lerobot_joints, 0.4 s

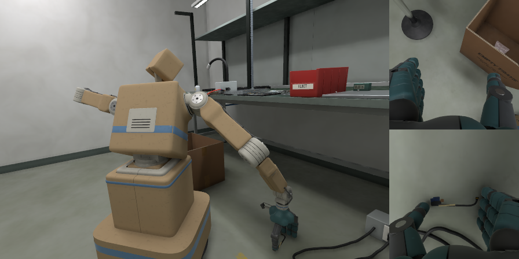R joints -11 47 66 69 -41 -6, 149 -633 32, -2 1 -100, 89 -45 -2, 123, tips 0 -75 180, 43 74 183, 14 74 183, -14 74 183, -43 74 183. L joints 8 107 115 78 -44 129, 610 461 462, 44 0 -90, -1 -100 0, 156, tips 0 97 180, 43 -93 183, 14 -93 183, -14 -93 183, -43 -93 183. Torso joints 21. Camera -862 -531 858, 93 31 -22, 30 -95 -7
{"right_j1.pos": -11.1, "right_j2.pos": 47.2, "right_j3.pos": 66.1, "right_j4.pos": 69.3, "right_j5.pos": -41.1, "right_j6.pos": -5.6, "right_grip.pos": 79, "right_thumb_x.pos": 0.0, "right_thumb_y.pos": -75.2, "right_thumb_z.pos": 180.5, "right_index_x.pos": 42.7, "right_index_y.pos": 73.9, "right_index_z.pos": 183.2, "right_middle_x.pos": 14.2, "right_middle_y.pos": 73.9, "right_middle_z.pos": 183.2, "right_ring_x.pos": -14.2, "right_ring_y.pos": 73.9, "right_ring_z.pos": 183.2, "right_little_x.pos": -42.7, "right_little_y.pos": 73.9, "right_little_z.pos": 183.2, "left_j1.pos": 7.8, "left_j2.pos": 106.6, "left_j3.pos": 115.0, "left_j4.pos": 77.9, "left_j5.pos": -43.8, "left_j6.pos": 129.0, "left_grip.pos": 100, "left_thumb_x.pos": 0.0, "left_thumb_y.pos": 96.6, "left_thumb_z.pos": 180.2, "left_index_x.pos": 42.7, "left_index_y.pos": -93.3, "left_index_z.pos": 183.5, "left_middle_x.pos": 14.2, "left_middle_y.pos": -93.3, "left_middle_z.pos": 183.5, "left_ring_x.pos": -14.2, "left_ring_y.pos": -93.3, "left_ring_z.pos": 183.5, "left_little_x.pos": -42.7, "left_little_y.pos": -93.3, "left_little_z.pos": 183.5, "t1.pos": 20.8}

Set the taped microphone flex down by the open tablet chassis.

{"right_j1.pos": -10.0, "right_j2.pos": 46.4, "right_j3.pos": 64.3, "right_j4.pos": 69.3, "right_j5.pos": -41.0, "right_j6.pos": -6.9, "right_grip.pos": 80, "right_thumb_x.pos": 0.0, "right_thumb_y.pos": -77.1, "right_thumb_z.pos": 180.0, "right_index_x.pos": 42.7, "right_index_y.pos": 73.9, "right_index_z.pos": 183.4, "right_middle_x.pos": 14.2, "right_middle_y.pos": 73.9, "right_middle_z.pos": 183.4, "right_ring_x.pos": -14.2, "right_ring_y.pos": 73.9, "right_ring_z.pos": 183.4, "right_little_x.pos": -42.7, "right_little_y.pos": 73.9, "right_little_z.pos": 183.4, "left_j1.pos": 7.8, "left_j2.pos": 106.5, "left_j3.pos": 115.0, "left_j4.pos": 77.9, "left_j5.pos": -43.8, "left_j6.pos": 129.0, "left_grip.pos": 100, "left_thumb_x.pos": 0.0, "left_thumb_y.pos": 96.6, "left_thumb_z.pos": 180.2, "left_index_x.pos": 42.7, "left_index_y.pos": -93.4, "left_index_z.pos": 183.4, "left_middle_x.pos": 14.2, "left_middle_y.pos": -93.4, "left_middle_z.pos": 183.4, "left_ring_x.pos": -14.2, "left_ring_y.pos": -93.4, "left_ring_z.pos": 183.4, "left_little_x.pos": -42.7, "left_little_y.pos": -93.4, "left_little_z.pos": 183.4, "t1.pos": 20.8}
